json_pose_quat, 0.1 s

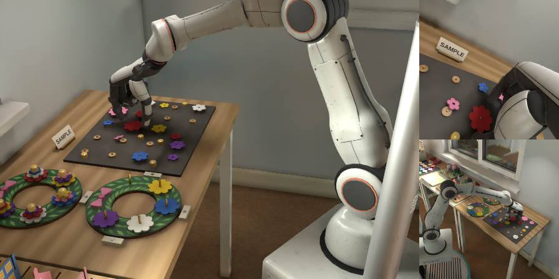R 736 125 45, 0 0 -100, 96 27 0, 44, tips 21 21 177, 21 111 178, 9 61 105, -14 57 94, -31 56 84. Base. Camera -297 754 683, 64 -57 -52, -67 -74 -2
{"arm": {"position": [0.736, 0.125, 0.045], "rotation": [0.001, 0.606, 0.796, 0.000], "gripper": 0.044, "thumb": [0.021, 0.021, 0.177], "index": [0.021, 0.111, 0.178], "middle": [0.009, 0.061, 0.105], "ring": [-0.014, 0.057, 0.094], "little": [-0.031, 0.056, 0.084]}, "base": [0.000, 0.000, 0.000]}

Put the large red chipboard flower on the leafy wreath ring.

{"arm": {"position": [0.736, 0.126, 0.032], "gripper": 0.038, "thumb": [0.022, 0.025, 0.177], "index": [0.021, 0.105, 0.178], "middle": [0.008, 0.062, 0.105], "little": [-0.030, 0.056, 0.084]}}
